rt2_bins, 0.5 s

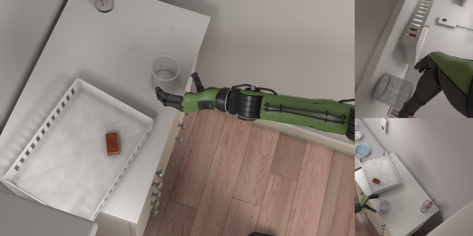R 512 -473 94, 63 -67 -39, 72 69 -2, 96, tips 15 -12 123, 21 106 124, 4 106 125, -13 107 122. Camera 493 101 1285, 0 -37 -93, -98 -18 7

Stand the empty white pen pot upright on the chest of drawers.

0 111 148 146 131 135 140 0 128 128 128 128 128 128 128 128 128 128 128 128
